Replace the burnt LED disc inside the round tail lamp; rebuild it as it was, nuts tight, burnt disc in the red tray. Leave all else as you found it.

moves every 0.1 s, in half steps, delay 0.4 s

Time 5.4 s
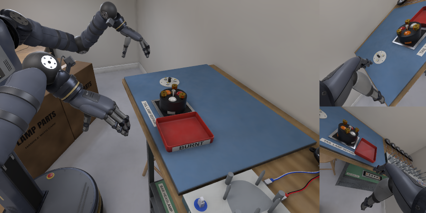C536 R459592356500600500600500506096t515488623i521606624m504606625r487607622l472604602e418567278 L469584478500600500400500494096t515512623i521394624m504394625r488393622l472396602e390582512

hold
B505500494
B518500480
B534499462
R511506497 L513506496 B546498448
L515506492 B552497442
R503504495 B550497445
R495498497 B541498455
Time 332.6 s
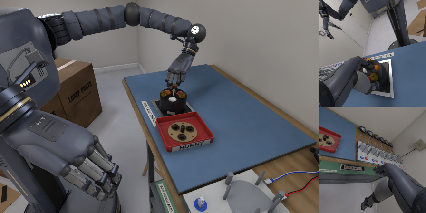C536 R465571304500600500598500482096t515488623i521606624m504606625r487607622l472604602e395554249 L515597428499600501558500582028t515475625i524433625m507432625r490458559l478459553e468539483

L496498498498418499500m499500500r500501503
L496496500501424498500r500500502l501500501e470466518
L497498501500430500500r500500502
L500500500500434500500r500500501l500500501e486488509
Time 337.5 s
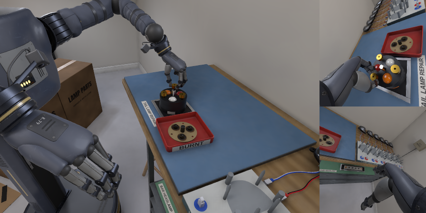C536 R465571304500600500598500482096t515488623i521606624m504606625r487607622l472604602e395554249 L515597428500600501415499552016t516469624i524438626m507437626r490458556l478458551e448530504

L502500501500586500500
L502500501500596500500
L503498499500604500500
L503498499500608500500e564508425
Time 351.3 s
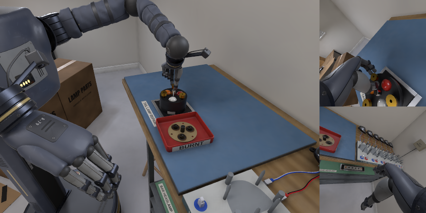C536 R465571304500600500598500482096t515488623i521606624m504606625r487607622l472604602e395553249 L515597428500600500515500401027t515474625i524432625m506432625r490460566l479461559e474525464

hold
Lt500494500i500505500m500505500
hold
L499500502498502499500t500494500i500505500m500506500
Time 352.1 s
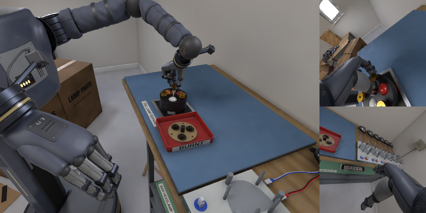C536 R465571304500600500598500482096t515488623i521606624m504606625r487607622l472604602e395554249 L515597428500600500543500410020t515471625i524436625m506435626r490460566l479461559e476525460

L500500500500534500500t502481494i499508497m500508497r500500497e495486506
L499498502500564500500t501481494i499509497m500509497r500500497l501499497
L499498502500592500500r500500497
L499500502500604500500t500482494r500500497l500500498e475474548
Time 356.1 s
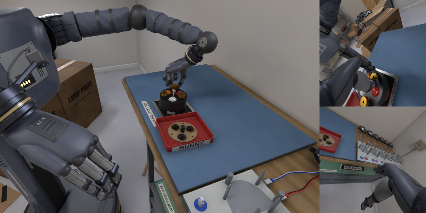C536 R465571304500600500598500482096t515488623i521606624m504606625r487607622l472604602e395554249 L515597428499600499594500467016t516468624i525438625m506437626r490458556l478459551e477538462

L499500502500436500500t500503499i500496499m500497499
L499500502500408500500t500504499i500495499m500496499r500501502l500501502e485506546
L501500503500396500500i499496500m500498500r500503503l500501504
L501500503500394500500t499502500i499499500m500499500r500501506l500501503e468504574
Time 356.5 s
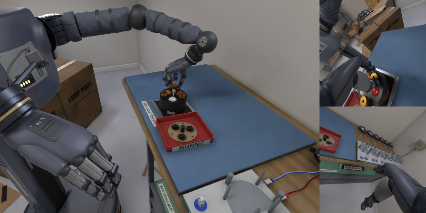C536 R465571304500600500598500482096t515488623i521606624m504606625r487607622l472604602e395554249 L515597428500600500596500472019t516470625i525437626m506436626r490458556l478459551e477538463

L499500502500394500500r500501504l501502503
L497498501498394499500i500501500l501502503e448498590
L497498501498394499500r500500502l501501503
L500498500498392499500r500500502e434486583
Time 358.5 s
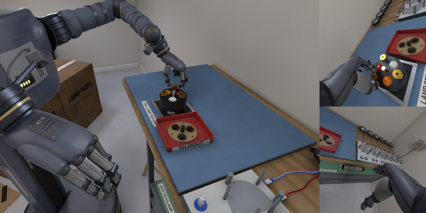C536 R465571304500600500598500482096t515488623i521606624m504606625r487607622l472604602e395554249 L515597429499600500402499519028t515475624i524432625m506432625r490460566l478462559e451535503

L500500500502392501500e552488414
L500502500501394503500e542470411
L501500498501394503500e532456413
L501496498502392501500e524464420
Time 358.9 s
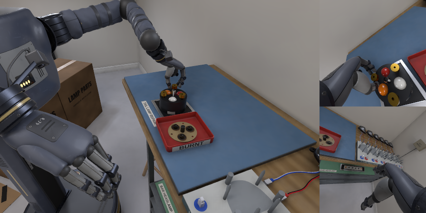C536 R465571304500600500598500482096t515488623i521606624m504606625r487607622l472604602e395554249 L515597428500600499417499445028t515475624i524432625m506432625r490460566l478462559e464533488

L500498500502400501500e516474434
L502498501500420500500e511490456
L502498501500446500500
L499502502499474502500
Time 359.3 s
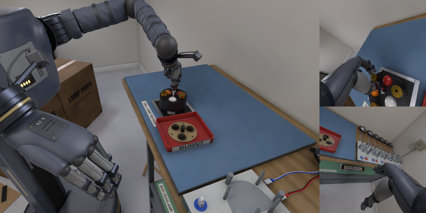C536 R465571304500600500598500482096t515488623i521606624m504606625r487607622l472604602e395554249 L515597428500600499481499402028t515475624i524432625m506432625r490460566l478462559e473528471

hold
hold
Lt500498500i500502500m500502500
L500500500500502500500t500496500i500505500m500504500
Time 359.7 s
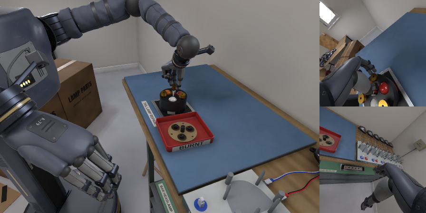C536 R465571304500600500598500482096t515488623i521606624m504606625r487607622l472604602e395553249 L515597428500600500540500408028t515475624i524432625m506432625r490460566l478462559e475525460

Lt500496500m500504500
L499500502500502500500t500496500i500503500m500504500
L500500500500504500500t500496499i499502499m500502499
L500498500500506500500t501486496i499507498m500506498r500499498l501499498
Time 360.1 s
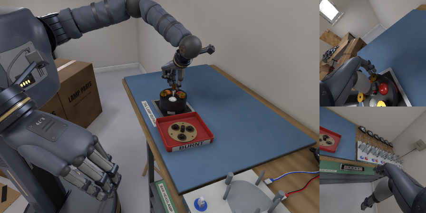C536 R465571304500600500598500482096t515488623i521606624m504606625r487607622l472604602e395554249 L515597428500600500542500409027t515474624i524433625m506432625r490460566l478462559e476526460

L500500500500516500500t502481493i499509497m500508496r500500497l501499497
L499500502500534500500i499509497r500500497e494484508
L499498502501568498500t501482494i498510497m500509497r500500497l501500497
L499498502499596497500r500500497
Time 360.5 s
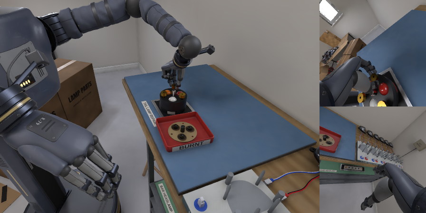C536 R465571304500600500598500482096t515488623i521606624m504606625r487607622l472604602e395553249 L515597428500600500541500409020t515471624i524437625m506436625r490460566l478462559e476526461

L497498501498608499500t500483495i498509498m500508497r500500497l500500498e471474555
L497498501500610500500t500482494i499509497r500500497l500500498
L497498501500612500500t500480494m500508497l500499498
L498500499500612500500t500480493i499510496m499509496r500499497l500499498e456512590
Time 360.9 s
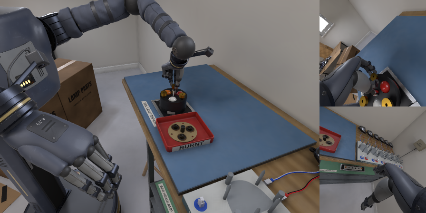C536 R465571304500600500598500482096t515488623i521606624m504606625r487607622l472604602e395553249 L515597428500600500514500401016t516469623i524438625m506437624r490460562l479461556e474523463

L499500502500612500500i498509497
L499498502498610499500t500482494m500509496l500499499
L499498502498608499500i498508498m500508497r499499499l500499499e436550593
L499498502498606499500t500483495
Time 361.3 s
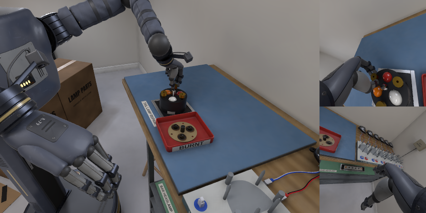C536 R465571304500600500598500482096t515488623i521606624m504606625r487607622l472604602e395554249 L515597428500600500437500422016t516469624i524438625m506437625r490460559l479460553e467519477

L501498503498594499500t500484495r500498499
L502500501498582499500t499485495m500507497
L502500501500576500500t499486495i499508497
L502498501500572500500t499487496m500506498
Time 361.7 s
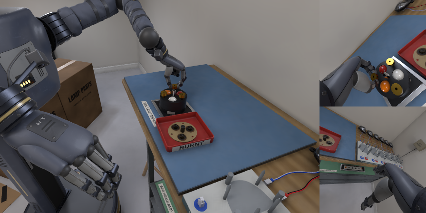C536 R465571304500600500598500482096t515488623i521606624m504606625r487607622l472604602e395554249 L515597428499600500400499493016t516469624i523438625m506437625r490459557l478459551e455526496

L502498501498570499500i500507498
L502498501498570499500t499484495i499508498m500507497e506534501
L502498501500576500500e516552495
L503498499500584500500e529562483
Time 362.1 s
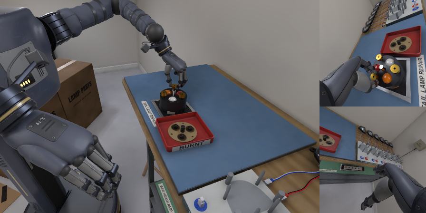C536 R465571304500600500598500482096t515488623i521606624m504606625r487607622l472604602e395553249 L515597428500600501416499554017t516469624i523438625m506437625r490457556l478459551e448531504

L503498499500586500500t499486495i499508497e540554471
L503498499500580500500t498486496i499507498m500506498
L503498499500564500500m500505498
L501498498500536500500t498485495
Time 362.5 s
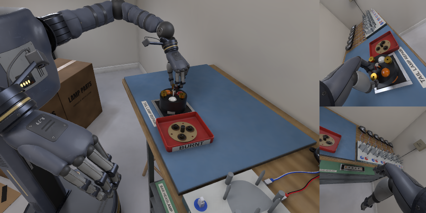C536 R465571304500600500598500482096t515488623i521606624m504606625r487607622l472604602e395554249 L515597429500600501455499589017t516469624i524438625m506437625r490457556l478459551e449538505

hold
Lt498487496
hold
hold
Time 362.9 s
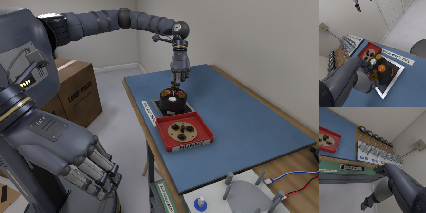C536 R465571304500600500598500482096t515488623i521606624m504606625r487607622l472604602e395554249 L515597429500600500509500600017t516470624i524437625m506438625r490457556l478459551e457546498

L501498498501542498500
L501498498501578498500e547504444
L501500498500562500500t497489496m500504498
Lt497489497m500502499
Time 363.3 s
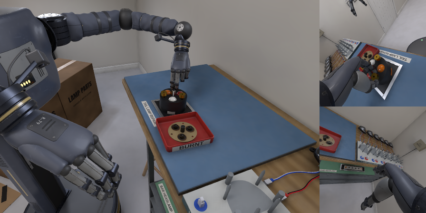C536 R465571304500600500598500482096t515488623i521606624m504606625r487607622l472604602e395554249 L515597429500600500514500599017t516469624i524437626m506438625r490457556l478459551e458546497

hold
L497498501i499509497
L498500499502506501500
L498500499502534501500
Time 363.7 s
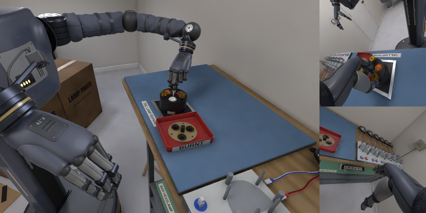C536 R465571304500600500598500482096t515488623i521606624m504606625r487607622l472604602e395553249 L516597428501600500549500587016t516469624i524436626m506440624r490457556l478459551e464547489

L498500499500560500500t497490497i499508498m501500500e531492453
L498500499500546500500t497491497
Lm500501500
hold
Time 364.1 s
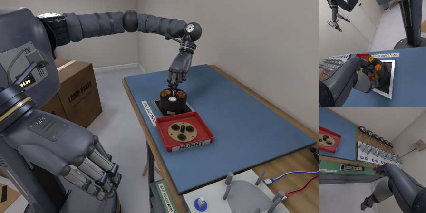C536 R465571304500600500598500482096t515488623i521606624m504606625r487607622l472604602e395554249 L516597428500600500551500586016t515469624i524436626m506440624r490457556l478459551e465547488

L500500500
hold
L500500500500506500500
L500500500500528500500
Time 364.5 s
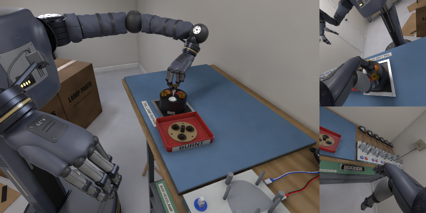C536 R465571304500600500598500482096t515488623i521606624m504606625r487607622l472604602e395554249 L515597428500600500573500568016t516469624i524437626m506439624r490457556l478459551e469546482

L501500498500548500500
L501500498500538500500
hold
hold
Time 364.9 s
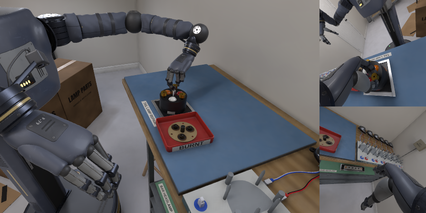C536 R465571304500600500598500482096t515488623i521606624m504606625r487607622l472604602e395554249 L515597428500600500574500567016t515469624i524437626m505439625r490457556l478459551e470546481

hold
L498500499501528498500
L498500499501550498500
L500500500502538501500
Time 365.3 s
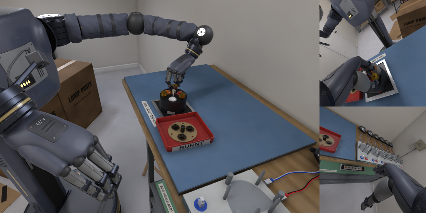C536 R465571304500600500598500482096t515488623i521606624m504606625r487607622l472604602e395554249 L516597428500600500588500548016t516469624i524437626m505439625r490457556l478459551e472546476

L500500500
hold
hold
Re500500500 L500500500500528500500e507474481
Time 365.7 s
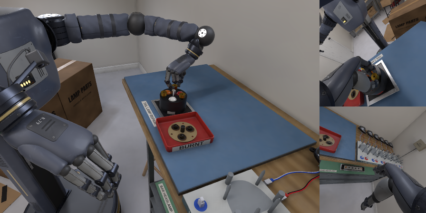C536 R465571304500600500598500482096t515488623i521606624m504606625r487607622l472604602e395554249 L515597428501600500595499531016t516469624i524437626m505439625r490457556l478459551e474546472

L498500499500552500500e509460469
L498500499500538500500
L500500500500514500500t495491497i499508497
hold
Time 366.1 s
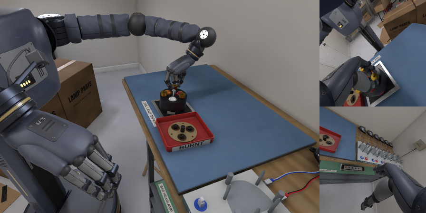C536 R465571304500600500598500482096t515488623i521606624m504606625r487607622l472604602e395554249 L515597428500600500597500526016t516469624i524437626m505439625r490457556l478459551e475546471

hold
L500500500500528500500t496488496i498509497m501502499e502488488
L498500499500550500500t497486496m501503499
L500500500500538500500i498510497e504486484
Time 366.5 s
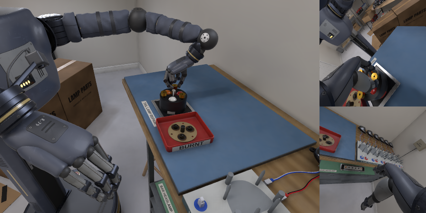C536 R465571304500600500598500482096t515488623i521606624m504606625r487607622l472604602e395554249 L515597428500600500600500501016t516469624i524437626m505439625r490457556l478459551e476541466

L500500500500516500500t496485495
L499500502
Lt495488496i498510497
L499500502501504498500t495489496i498509497m501502499
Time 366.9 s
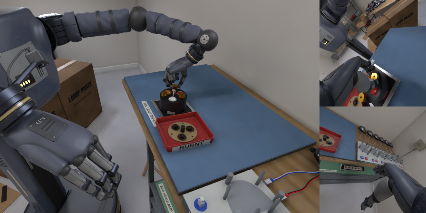C536 R465571304500600500598500482096t515488623i521606624m504606625r487607622l472604602e395554249 L515597428500600499599500483016t516469624i524437625m506439624r490457556l478459551e477540464

L499500502501528498500t494490496m501501499e502488492
L499500502500548500500t494490497e500476487
L500500500502536501500t496488496m500502499
L500500500502514501500t497484495i498511497m500504499
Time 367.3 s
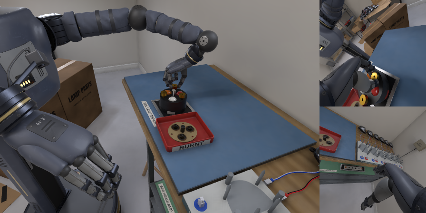C536 R465571304500600500598500482096t515488623i521606624m504606625r487607622l472604602e395554249 L515597428500600499597500477016t516468624i525437625m506439625r490457556l478459551e477538463

L500500500500504500500t497483494i498512496m500505498
Lt497482494
Lt497487496i498509497m501504499
Lt499496499i499503499m500501500
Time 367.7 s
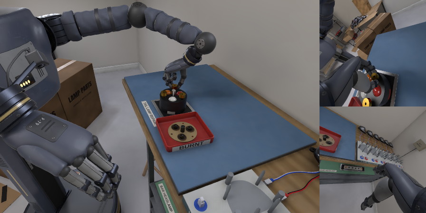C536 R465571304500600500598500482096t515488623i521606624m504606625r487607622l472604602e395554249 L515597428500600500589500455016t515469624i524437625m506438624r490457556l478459551e477535461

L499500502500496500500t500501500i500499500m500499500
L499500502500484500500t499502500i500498500m500497500
L499500502500466500500t499503500i500497500m500496500
L502500501500440500500m500497500
L502500501500420500500e489508530
